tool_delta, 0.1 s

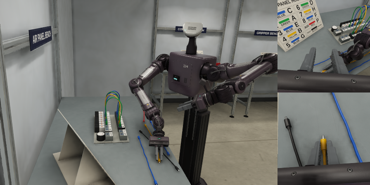R 150 726 1123, 1 68 -73, -100 0 -1, 12. L 225 396 1060, -83 47 30, 34 0 94, 33. Base. Camera 742, 2 30 95, 100 -5 0

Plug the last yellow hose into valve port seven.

R503501496500500500488 B500500500
